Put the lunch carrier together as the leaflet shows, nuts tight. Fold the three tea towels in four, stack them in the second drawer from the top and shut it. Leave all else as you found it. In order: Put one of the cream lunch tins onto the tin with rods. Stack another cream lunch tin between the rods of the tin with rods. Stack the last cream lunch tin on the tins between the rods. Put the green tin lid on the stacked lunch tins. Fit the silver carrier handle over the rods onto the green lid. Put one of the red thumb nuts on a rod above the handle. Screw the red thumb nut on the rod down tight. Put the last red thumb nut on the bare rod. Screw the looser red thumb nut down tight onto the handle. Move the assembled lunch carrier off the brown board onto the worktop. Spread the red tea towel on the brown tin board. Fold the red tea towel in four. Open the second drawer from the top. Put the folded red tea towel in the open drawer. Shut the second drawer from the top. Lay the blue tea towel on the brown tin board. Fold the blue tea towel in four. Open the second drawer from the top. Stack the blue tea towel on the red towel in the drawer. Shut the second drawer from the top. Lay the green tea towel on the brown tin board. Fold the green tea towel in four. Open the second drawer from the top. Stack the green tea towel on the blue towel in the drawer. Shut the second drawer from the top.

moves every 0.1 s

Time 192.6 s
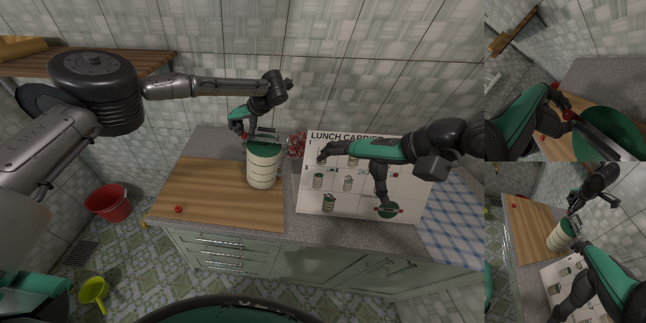C545 R560578319501600500443500582096t515467609i521626610m503627611r487627608l470622587e625522232 L497588380499600503576502435022t513473625i524437625m507436626r490460566l479461559e447526316 E508545

Lt503491498l501500497
Lt502490498i500502499m500503499
Lr500500497l501499497
L499500501500504500500t502494499
L499500500500510500500t501497499i499502500r500500497e491493500
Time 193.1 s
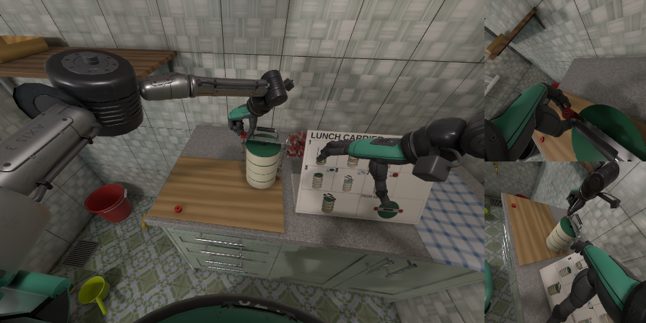C545 R559578319501600501443500582096t515467609i521626610m503627611r487627608l470622587e625522232 L497588380499600503573503431019t515469624i524435625m507434625r491460561l479460555e446526316 E508545

L500499500500517500500t501496499m499503499r499499498l500499499
L500500499500524500500t500496499
L500500499500529500500r499498499
L500500499500531500500
L500500499500530499500e469496495
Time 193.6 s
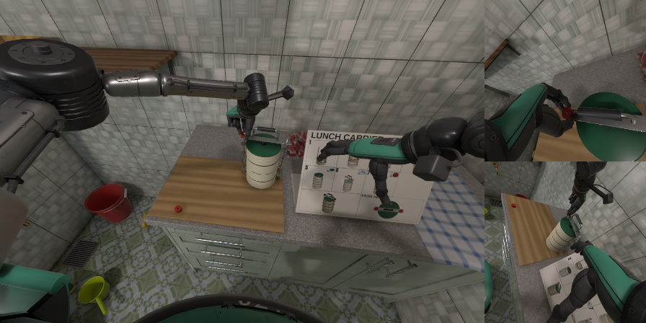C545 R560578319501600501443500582096t515467609i521626610m503627611r487627608l470622587e625522232 L497588380500600503532503405020t515469624i523434625m506434625r490458559l479459554e433523315 E508545

L500500499500530499500t498496499m501502499
L501500499500530500500
L501499499500530499500
L501499498500531499500e477500493
L500500499501531499500
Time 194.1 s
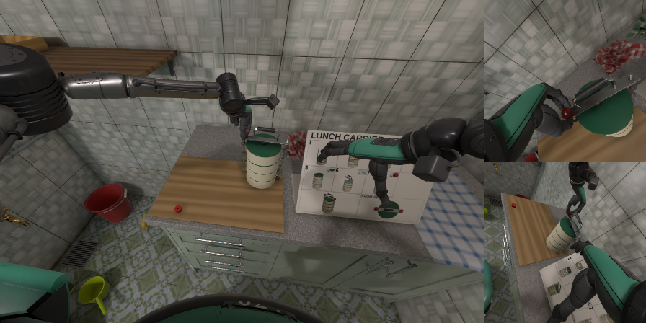C545 R560578319501600500443500582096t515467609i521626610m503627611r487627608l470622587e625522232 L497588380501600503477503403020t514469624i523434625m506434625r490458559l479459554e420522312 E508545

L500499499501530499500
L500499499500530500500
L500500499500530500500
L500500499500531500500
L501500500501528500500
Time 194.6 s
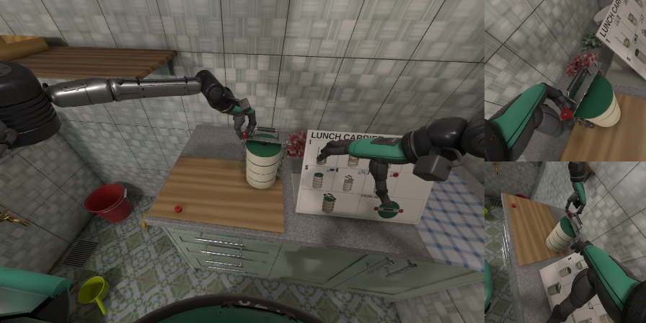C545 R559578319501600501443500582096t515467609i521626610m503627611r487627608l470622587e625522232 L497588380502600501429503430019t514469624i523436625m507434625r490458559l479459554e414527310 E508545

L500498500501521499500
L500499500500513499500t500496499m500502500r500500501
L500499500500506500500
Ll500500501
hold
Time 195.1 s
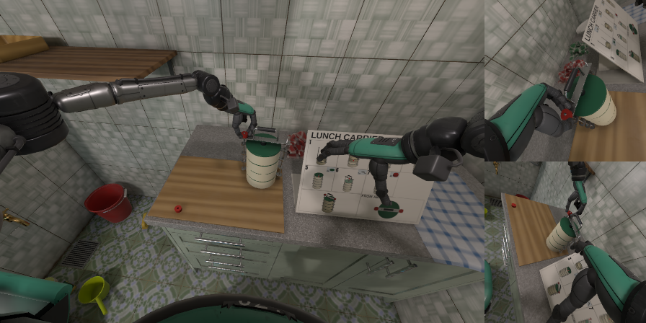C545 R559578319501600500443500582096t515467609i521626610m503627611r487627608l470622587e625522232 L497588380503600501418503442019t515469624i523436625m506434626r490458560l479459554e414530310 E508545

hold
Lt498496499m500503499
Lt499496499
Lt500499500m500501500
Lt500501500i500499500m500499500
Lt500501500i500498500m500498500
Lt500502500i500497500m500498500
Lt500503500i500497500m500497500
Lt500503500
Lt500503500m500499500r500500502l500500502
L500500500500499500500i500499501m500501500
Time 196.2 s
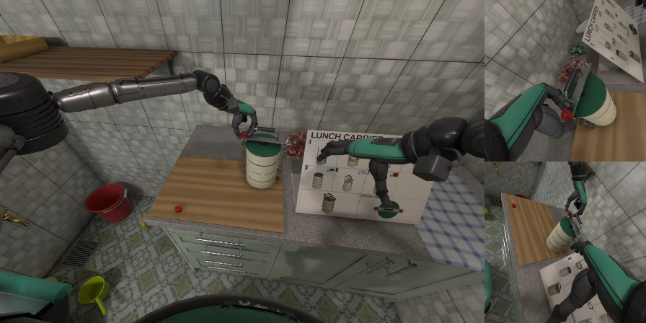C545 R559578319501600500443500582096t515467609i521626610m503627611r487627608l470622587e625522232 L497588380503600501418503442027t515474624i523433625m506430626r490458561l478459555e414530310 E508545

L500500500500493500500i501499500r500500503e501491500
L500500499500485500500l500500502
L500499499500476500500r500500502
L500500499499469500500r500500502
L500500500499466500500l501501501
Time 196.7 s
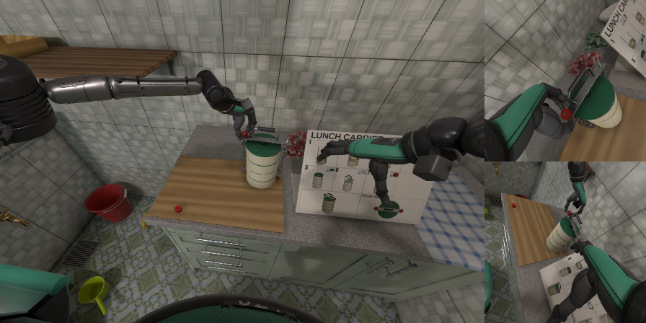C545 R559578319501600500443500582096t515467609i521626610m503627611r487627608l470622587e625522232 L497588380503600502442503419028t515474624i524432625m506431626r490458564l478460558e414524310 E508545

L501500501500465501500m500501499r500501501
L500500501500465501500r500501501
L500500500500465500500l500501501e521493506
L500500500500465500500
L501499500500465500500t500501500
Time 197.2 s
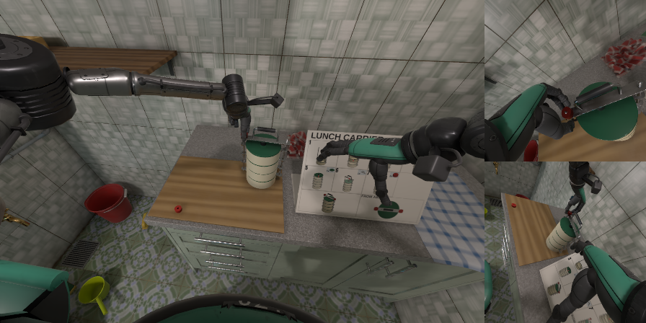C545 R559578319501600501443500582096t515467609i521626610m503627611r487627608l470622587e625522232 L497588380501600504502504400028t515474624i524432625m506431625r490459566l478461559e424521313 E508545

L501500500499465500500
L501500501499465501500e536502506
L500500500499465501500
L500500500500466501500
L500500500500472500500
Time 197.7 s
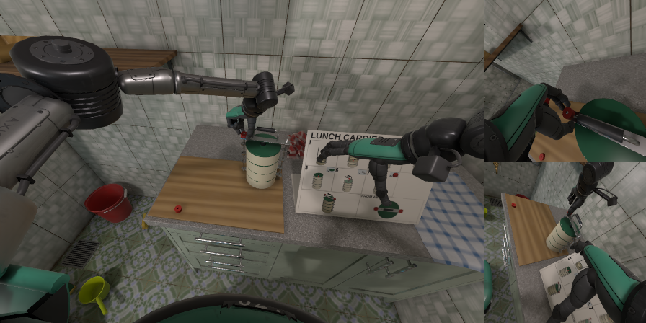C545 R559578319501600500443500582096t515467609i521626610m503627611r487627608l470622587e625522232 L497588380500600503557503418029t514475624i524432625m506431625r490460566l478461560e441523315 E508545

L501500500500480500500t501497500i500502500m500502500
L500499500500490500500t501491500i500507500m500508500
Lt500489500i500511500m500511500
Lt500497499i499500500m500500499l501500499
Lt500496498i499499499m500500498r500500497l501500497
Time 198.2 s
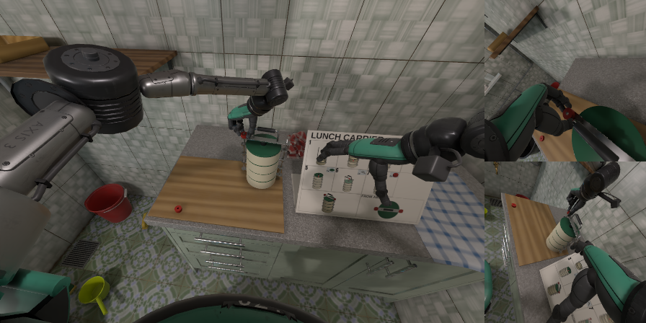C545 R559578319501600500443500582096t515467609i521626610m503627611r487627608l470622587e625522232 L497587380499600503576503435019t515471625i525437626m507436626r490460566l478461560e447524315 E508545

hold
Lt500493499i500504500m500505500r500500497
Li500505500r500500497l500499498
L499499500500501500500t500495499
L500500500500506500500r500499498l500499498e497494500
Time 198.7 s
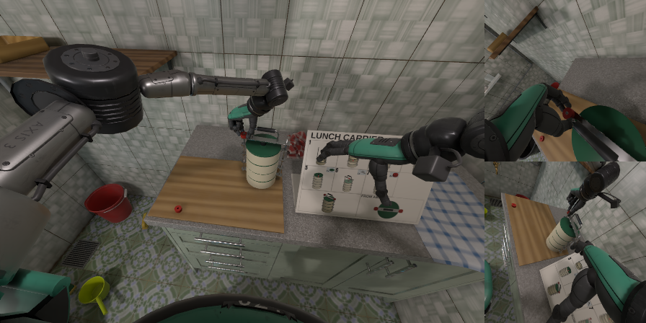C545 R559578319501600501443500582096t515467609i521626610m503627611r487627608l470622587e625522232 L497587380499600503575503434019t515470625i524436626m507435626r490460561l479460556e447524316 E508545

L500500499500513500500
L500500499500521500500
L500500499500527500500
L500500499500530500500
L500500499500531499500t497493499i499505499r500499499
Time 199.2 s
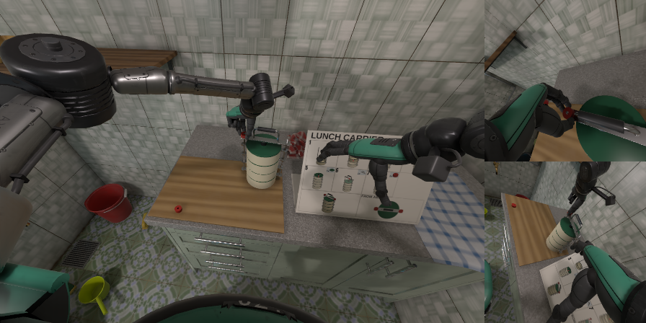C545 R560578319501600500443500582096t515467609i521626610m503627611r487627608l470622587e625522232 L497588380499600503543503410018t516469624i524435626m506437626r490459560l479460555e435521315 E508545

L501500499500531499500l500499499e471496495
L502500499500530500500t498493498i499507498r500499498
L502501498500530500500i499507498l500499498
L502501498500531499500t498493498i499507498
L501501499500531499500r500500499
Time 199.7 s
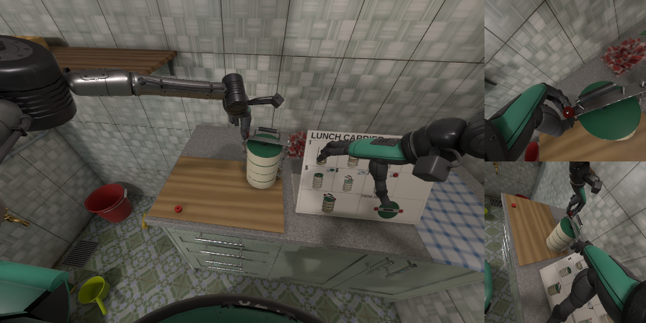C545 R559578319501600500443500582096t515467609i521626610m503627611r487627608l470622587e625522232 L497587380501600504488504401017t517468624i524433626m506439625r490458558l478459553e421521312 E508545

L500501499499530499500e482503494
L500501498499530500500
L501500499500531500500
L501500499500531499500t500495499m500497501
L500500500501529499500i499508498
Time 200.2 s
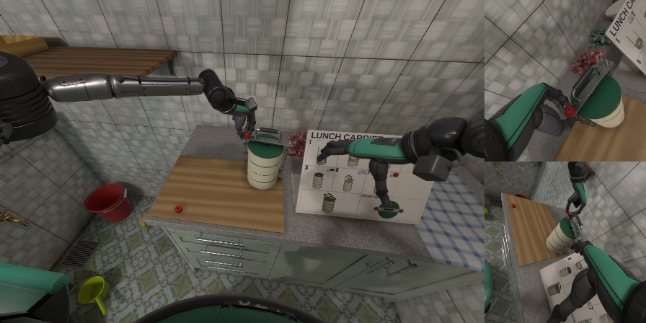C545 R559578319501600501443500582096t515467609i521626610m503627611r487627608l470622587e625522232 L497588380503600501437503422017t515468624i524433626m506439625r490458558l478459552e414525310 E508545

L500500500501524500500t499494498i500507498m500499500
L500499500500518500500t498493498
L500499499500511500500
Lt499495499m500502499
Li499506499
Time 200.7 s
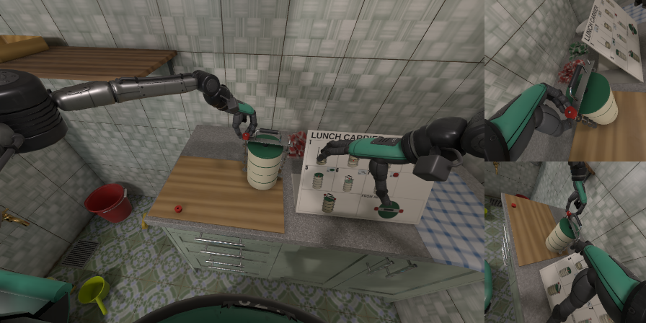C545 R559578319501600500443500582096t515467609i521626610m503627611r487627608l470622587e625522232 L497588380503600501418503443017t514469624i524434626m506438625r490458558l478459552e414529310 E508545

Lt500495499l501500501
Lt500495499i499505499
Lt500498499i500501499m500499500l500501500
Lt501500500i501499500l499500499
Lt500501500i501498500m500498501
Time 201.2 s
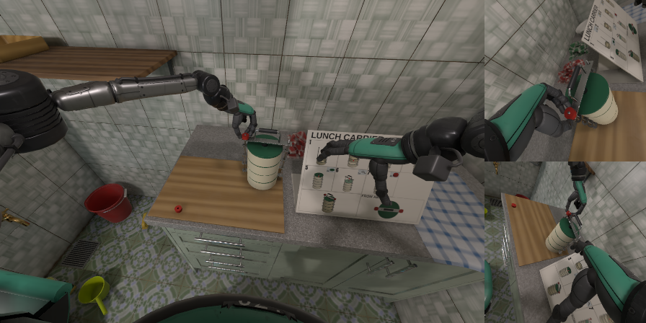C545 R559578319501600500443500582096t515467609i521626610m503627611r487627608l470622587e625522232 L497588380503600501418503443019t513470625i524434626m506439624r490458558l478459552e414529310 E508545

Lt501502500i500497500m500497500
Lt501502500i500496500m500496500
Lt502506500i500494500m500493500r500500501l501500501
Lt502506500i500497500m500494501r500500503
Li500499500m500495501r500500504l501503503
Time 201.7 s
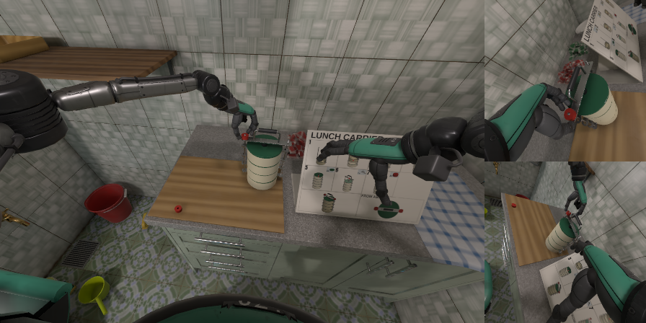C545 R559578319501600501443500582096t515467609i521626610m503627611r487627608l470622587e625522232 L497588380503600501418503443032t514477625i524428626m506432625r490458560l478459553e414529310 E508545

Lt501501500r500500504l501502504
Li500501500r499500503l500501503
Ll500500502
Lr500500502l500500502
hold
Ll501500502
Lr500501501
hold
L500500500l500500501
Lr500501501
hold
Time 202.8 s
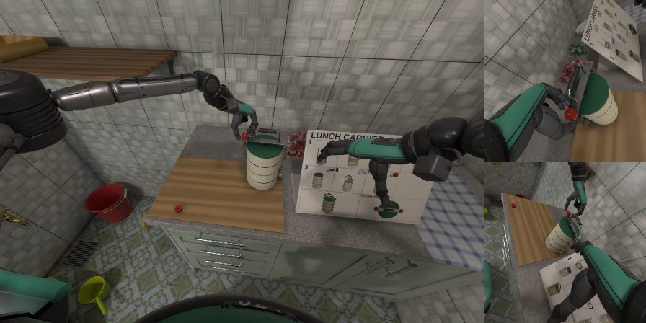C545 R559578319501600501443500582096t515467609i521626610m503627611r487627608l470622587e625522232 L497588380503600501418503443032t515477625i524429626m506430625r490459565l479461559e414529310 E508545

L500500500
hold
L500500500
L500499500500499500500
L500498500500497500500e501493500
L499496500500495500500
L499493499500492500500
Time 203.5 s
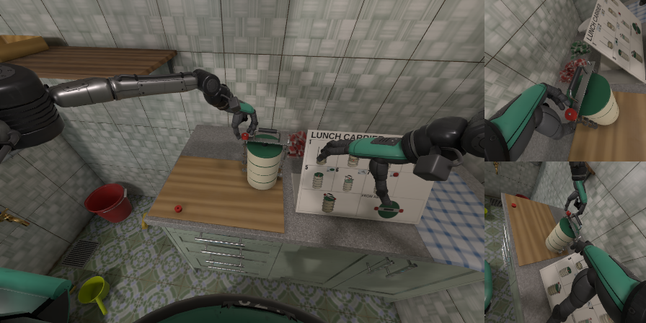C545 R559578319501600500443500582096t515467609i521626610m503627611r487627608l470622587e625522232 L497587380503600501420503440032t515477625i524429626m506430625r490460566l479461560e414527310 E508545

L499489500500489500500
L498487500500487500500
L496484499499485501500
L493479498499485501500
L487477495499486502500
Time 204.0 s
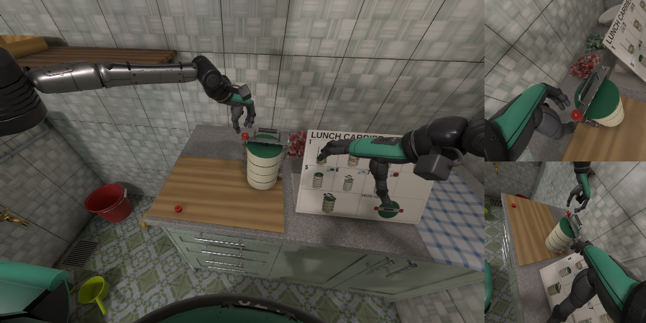C545 R559578319501600500443500582096t515467609i521626610m503627611r487627608l470622587e625522232 L495579379502600501438503422032t515477625i524429626m506430625r490460566l479461560e412520308 E508545

L481478491499486502500
L479485488499485502500t500501500m500499500
L481496487499485501500
L480506484499486500500t500502500i500498500m500498500e485494490
L476512480499486500500
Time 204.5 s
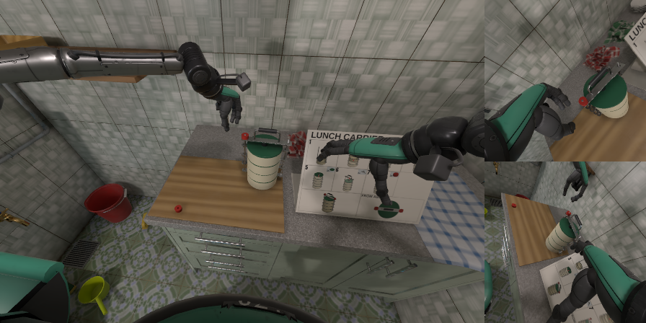C545 R559578319501600500443500582096t515467609i521626610m503627611r487627608l470622587e625522232 L485574373501600501461501408034t515478625i524429626m506429625r490460566l479461560e405515303 E508545

L472514478500486500500t500502500m500498500
L470516476500486501500
L471515476499486501500t500502500i500498500m500498500
L471515476499486500500
L472516477499486500500t500502500i500498500m500498500
